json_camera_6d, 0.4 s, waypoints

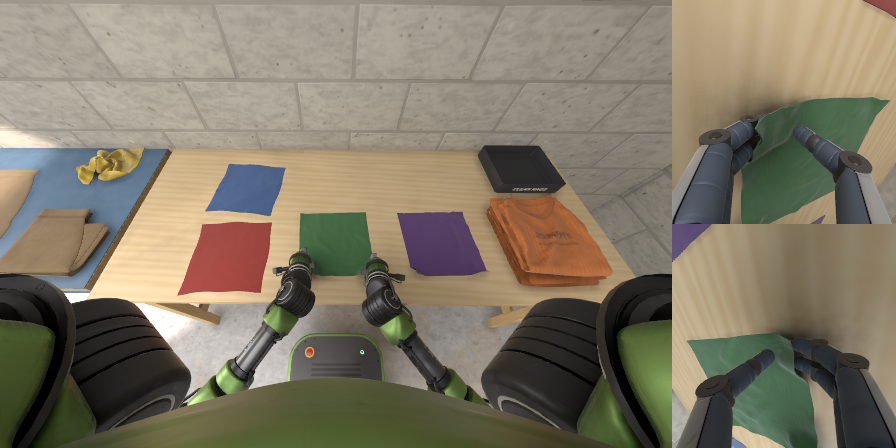R 119 158 777, 1 12 99, -9 99 -12, 19, tips 0 -19 145, 12 18 147, -12 17 147. L -104 141 787, 1 12 99, -8 -99 12, 19, tips 0 19 146, 12 -17 146, -12 -17 146. Base. Head 0 58. Camera 772, 0 -53 -85
{"right": {"position": [0.119, 0.158, 0.777], "rotation": [0.996, 0.092, -0.017, -0.093, 0.989, -0.118], "gripper": 0.019, "thumb": [0.000, -0.019, 0.145], "index": [0.012, 0.018, 0.147], "middle": [-0.012, 0.017, 0.147]}, "left": {"position": [-0.104, 0.141, 0.787], "rotation": [-0.997, 0.081, -0.003, -0.080, -0.990, 0.120], "gripper": 0.019, "thumb": [0.000, 0.019, 0.146], "index": [0.012, -0.017, 0.146], "middle": [-0.012, -0.017, 0.146]}, "base": [0.000, 0.000, 0.000], "head": [0.000, 1.011]}

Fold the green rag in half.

{"right": {"position": [0.119, 0.181, 0.764], "rotation": [0.995, 0.089, -0.033, -0.095, 0.954, -0.286], "gripper": 0.026, "thumb": [0.000, -0.022, 0.145], "index": [0.012, 0.020, 0.147], "middle": [-0.012, 0.021, 0.147]}, "left": {"position": [-0.105, 0.172, 0.769], "rotation": [-0.997, 0.080, -0.018, -0.081, -0.957, 0.280], "gripper": 0.026, "thumb": [0.000, 0.022, 0.146], "index": [0.012, -0.021, 0.146], "middle": [-0.012, -0.021, 0.146]}, "base": [0.000, 0.000, 0.001], "head": [0.000, 1.012]}
